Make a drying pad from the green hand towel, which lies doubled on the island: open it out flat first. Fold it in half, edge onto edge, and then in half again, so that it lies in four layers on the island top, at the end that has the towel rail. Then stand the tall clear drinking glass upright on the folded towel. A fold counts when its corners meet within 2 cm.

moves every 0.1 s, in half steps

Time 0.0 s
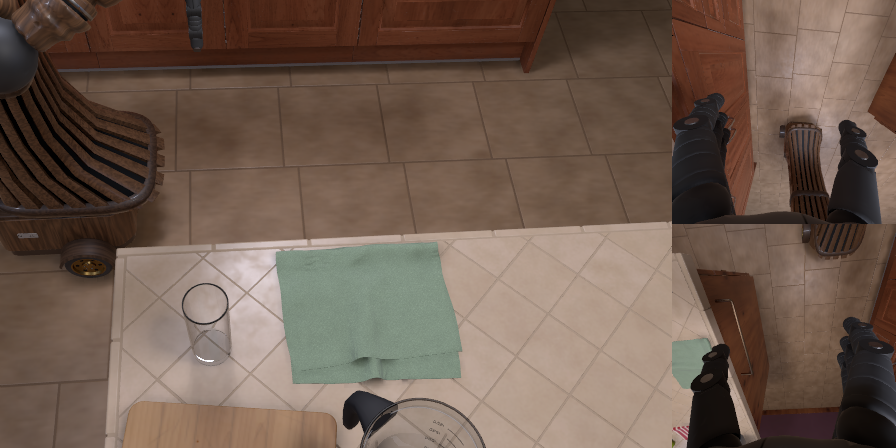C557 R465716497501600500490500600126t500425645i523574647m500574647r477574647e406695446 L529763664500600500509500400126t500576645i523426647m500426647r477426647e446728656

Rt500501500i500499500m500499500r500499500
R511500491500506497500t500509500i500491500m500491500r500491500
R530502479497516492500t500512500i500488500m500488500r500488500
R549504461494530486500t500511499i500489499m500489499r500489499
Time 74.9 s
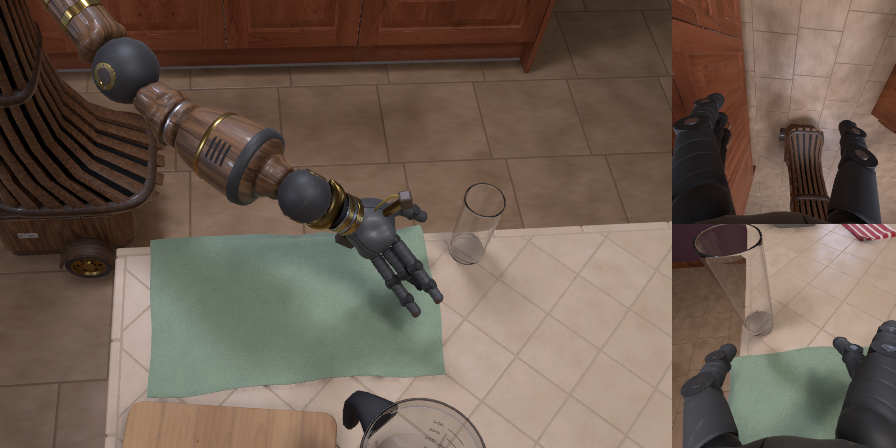C557 R556762418582558500504494400114t500433645i523601630m500565647r477603629e440724469 L529774664500600500509500400126t500576645i523426647m500426647r477426647e447742656

R500460500e500460500 L499460499e500462500
R499460501e500462500 L499462499e500462500
R497460500e499460499 L500460500e500460500
R499458499e499458499 L499458501e500458500
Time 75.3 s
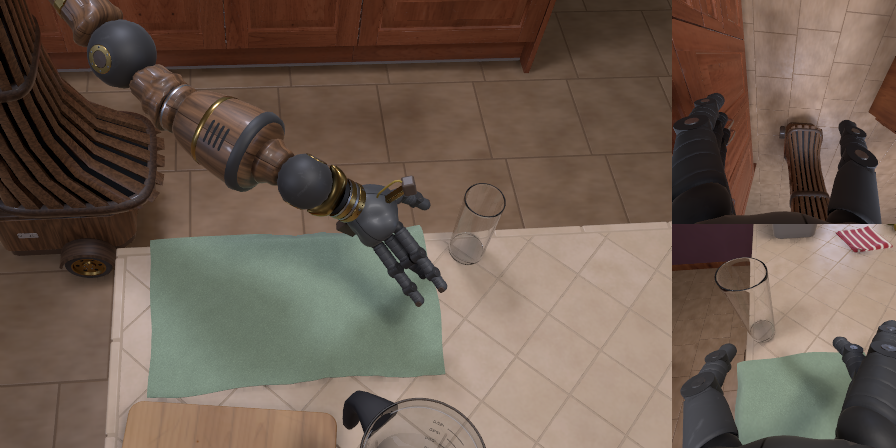C557 R556753418582558500504494400114t500433645i523601630m500565647r477603629e440716469 L529765664500600500509500400126t500576645i523426647m500426647r477426647e447733656

R500458500e500458500 L499460501e500460500
R500460500e500460500 L500460500e500460500
R500462500e500462500 L500462500e500462500
R500462500e500462500 L500462500e500462500
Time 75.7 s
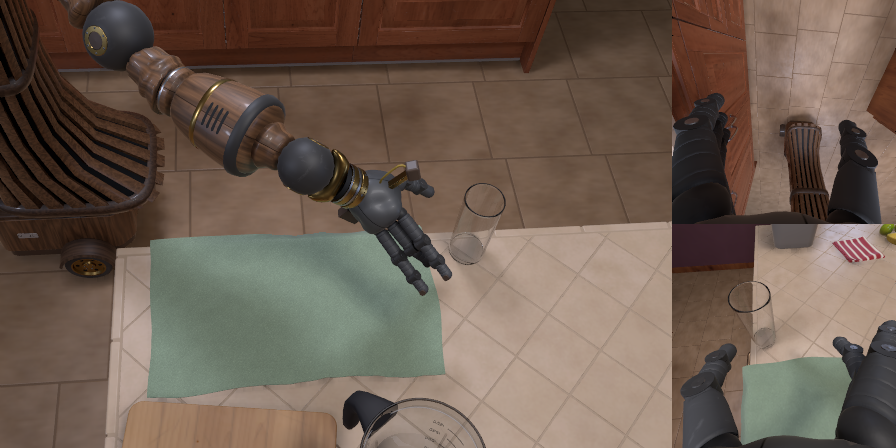C557 R556744418582558500504494400114t500433645i523601630m500565647r477603629e440707469 L529757664500600500509500400126t500576645i523426647m500426647r477426647e447724656

R499462501e500462500 L499462499e500462500
R499460501e499460499 L499460499e500460500
R497458500e500460500 L499458501e500460500
R500458500e500460500 L499458501e500460500
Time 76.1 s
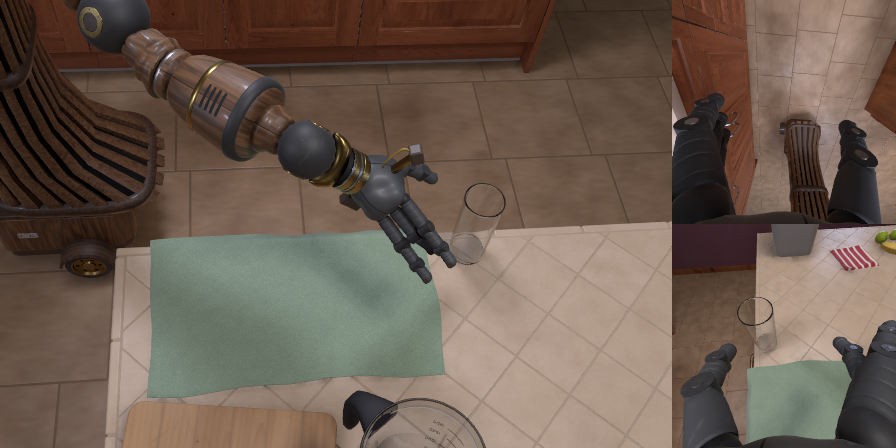C557 R556736418582558500504494400114t500433645i523601630m500565647r477603629e440698469 L528748664500600500509500400126t500576645i523426647m500426647r477426647e447716656

R500460500e500460500 L500460500e500462500
R500464500e501462501 L500466500e499462499
R499474499e503460503 L500474500e497464500
R500484500e503472503 L497482500e497476500
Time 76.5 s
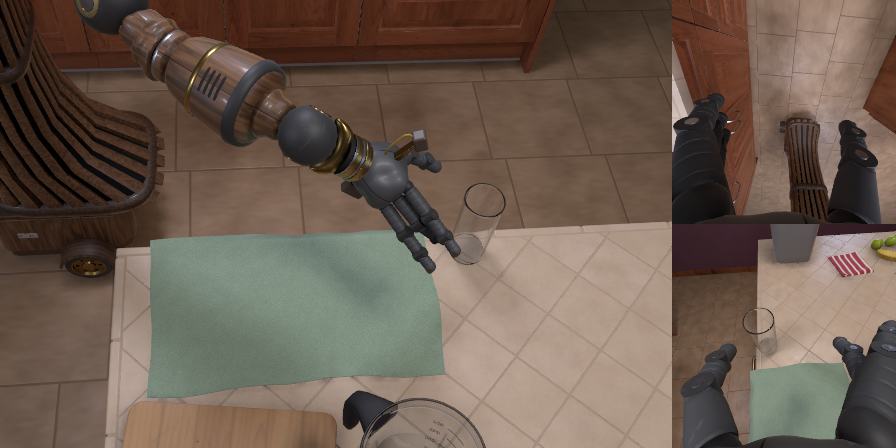C557 R556729418582558500504494400114t500433645i523601630m500565647r477603629e441689470 L529741664500600500509500400126t500576645i523426647m500426647r477426647e447707656

R499492501
hold
hold
hold
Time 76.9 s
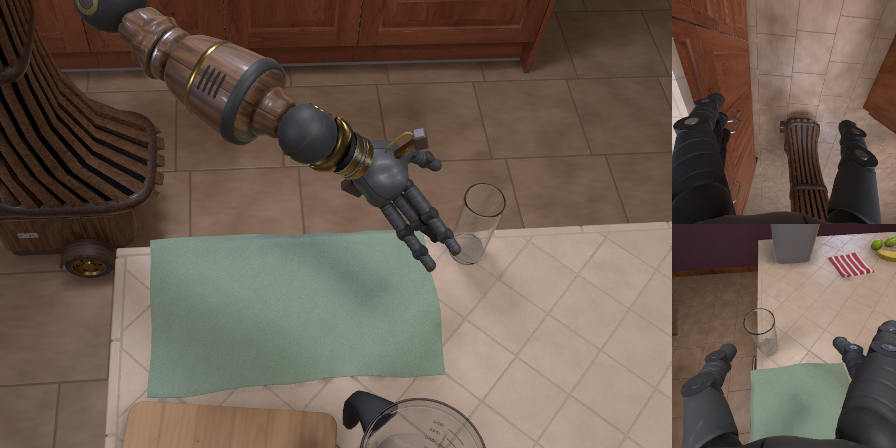C557 R556729418582558500504494400114t500433645i523601630m500565647r477603629e440689470 L528741664500600500509500400126t500576645i523426647m500426647r477426647e446706656

L500498500
R496498499497500500500t500505500i500501499m500495500
R482504502492500503500t500512500m500488500
R464512507486500509500m500488500
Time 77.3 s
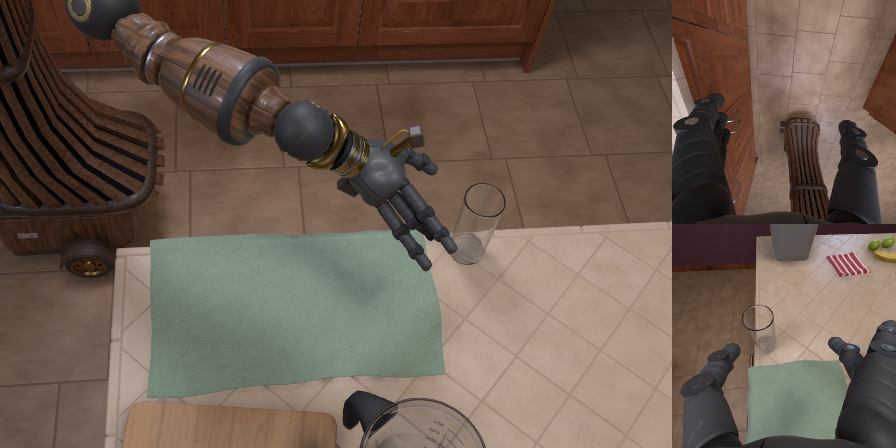C557 R554729418580560497504490401099t500440645i523601631m500557647r477603629e438691469 L529741664500600500509500400126t500576645i523426647m500426647r477426647e446706656

R447520514479500514500t500508500m500489500
R437522516477498517500t500506500m500488500
R432526519475498518500t500505500m500488500
R425528521471498520500t500507500m500488500
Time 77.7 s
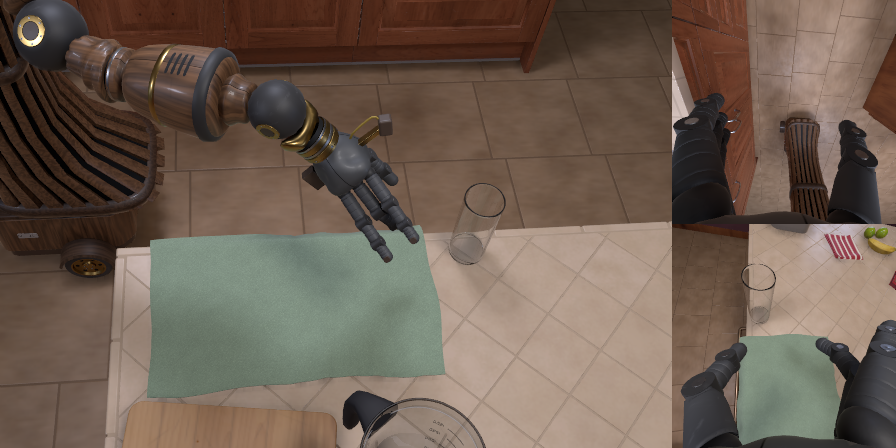C557 R539735421572568486507472404079t500447645i523601631m500543647r477603629e420700461 L528741664500600500509500400126t500576645i523426647m500426647r477426647e446706656

R415532525469496523500t500508500m500488500
R406536526465496527500t500509500m500488500
R399540525463496529500t500509500m500488500
R396540525463496532500t500509500m500495500
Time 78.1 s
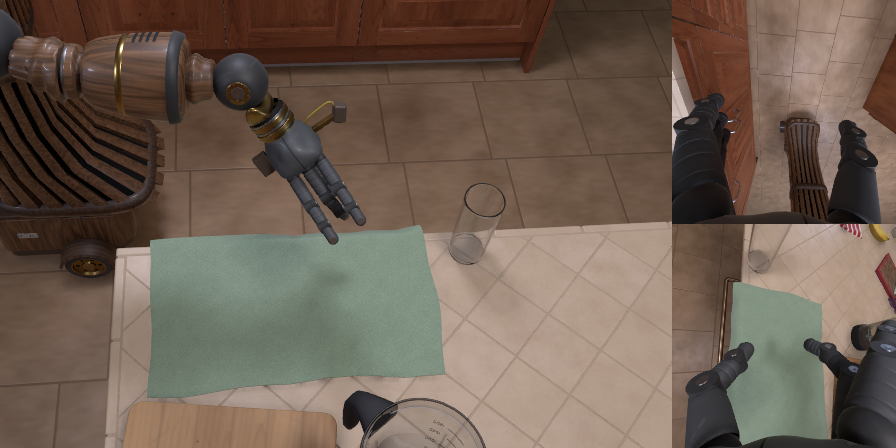C557 R518744426559574468517450415056t500456645i523601631m500530647r477603629e400695452 L528741664500600500509500400126t500576645i523426647m500426647r477426647e446706656

R398540526465496533500t500509500m500495500
R399540525465496536500t500511500
R399540525465496536500t500512500
R398542523466496534500t500502500m500495499
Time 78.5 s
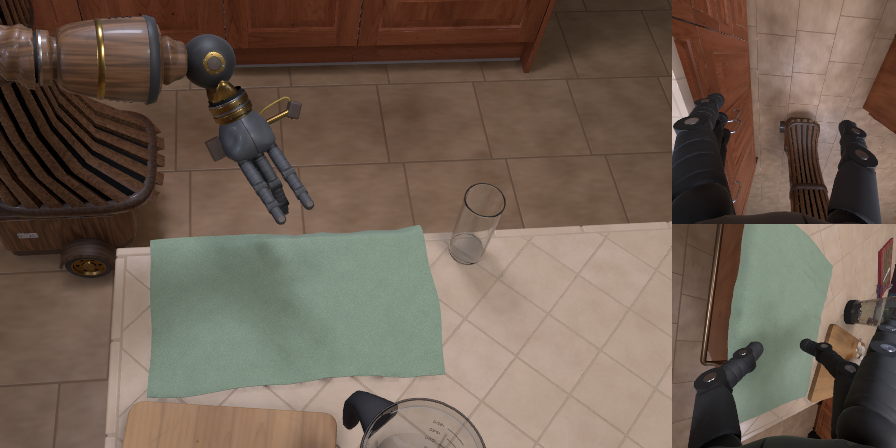C557 R496753432541575449534435432041t500467645i523601631m500526647r477603629e391687447 L529741664500600500509500400126t500576645i523426647m500426647r477426647e446706656

R396544522470496533500t500508498i500499500m500485496r500497503
R402542519475496531500t500502500i500502498m500499500r500499500
R409540514479496527500t500508498i500501499m500494498r500499501
R418540512481496526500t500502501m500508502r500502498
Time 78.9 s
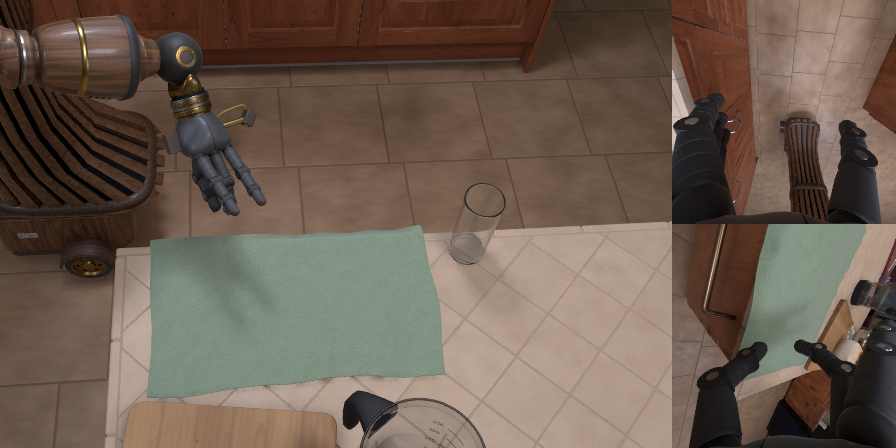C557 R475762436528572436551432447029t500472644i523599633m500519645r477600632e384688447 L528741664500600500509500400126t500576645i523426647m500426647r477426647e446706656

R427538509480496528500i500504496
R434540507479498527500
R437542505480500525500
R443538503483500522500i500502498
